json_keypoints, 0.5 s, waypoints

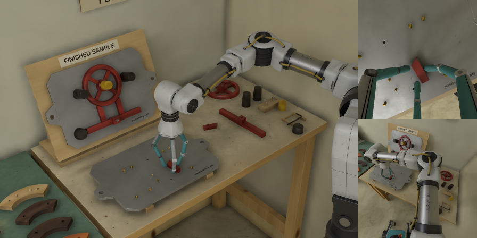R 599 83 50, 1 -1 -100, -98 -19 -1, 39, tips 0 -26 200, 23 13 200, -22 13 200. Base. Camera -137 1221 1141, 44 -71 -55, -86 -51 -2
{"arm": {"points": [598.2, 84.2, 170.0, 628.0, 89.0, 50.2, 570.3, 77.9, 49.8], "thumb": [0.0, -25.8, 199.8], "index": [22.7, 12.8, 199.6], "middle": [-22.3, 12.5, 199.8]}, "base": [0.0, 0.0, 0.000]}

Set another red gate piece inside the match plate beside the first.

{"arm": {"points": [603.0, 27.5, 193.3, 632.8, 25.0, 73.5, 574.8, 28.4, 73.1], "index": [22.3, 12.7, 199.5], "middle": [-22.2, 12.4, 199.8]}}
